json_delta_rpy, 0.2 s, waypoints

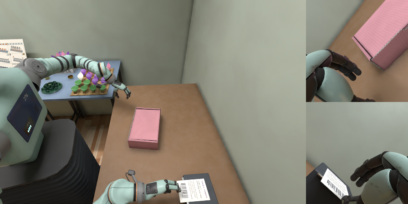R 563 -328 107, 68 -13 -72, 70 -14 70, 26, tips 12 20 104, 18 59 105, 3 59 105. L 442 225 136, 1 0 -100, -94 35 -1, 46, tips 13 -10 104, 17 -69 105, 3 -69 106. Base. Camera 453 -484 725, 18 71 -68, 97 -26 -1

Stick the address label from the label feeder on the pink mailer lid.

{"right": {"position": {"x": 11.7, "y": -2.1, "z": -22.2}, "rotation": {"roll": -2.9, "pitch": -11.5, "yaw": 0.3}, "thumb": {"thumb_x": -0.2, "thumb_y": -0.2, "thumb_z": 0.0}, "index": {"index_x": 0.0, "index_y": 0.1, "index_z": 0.0}}, "left": {"position": {"x": 0.0, "y": 0.1, "z": -0.1}, "grip": 0.58, "thumb": {"thumb_x": 0.1, "thumb_y": -0.1, "thumb_z": 0.0}, "index": {"index_x": 0.0, "index_y": 0.1, "index_z": 0.0}, "middle": {"middle_x": -0.1, "middle_y": -0.3, "middle_z": -0.2}}, "base": {"forward": -0.1, "left": -0.2, "turn_left": 0.0}}
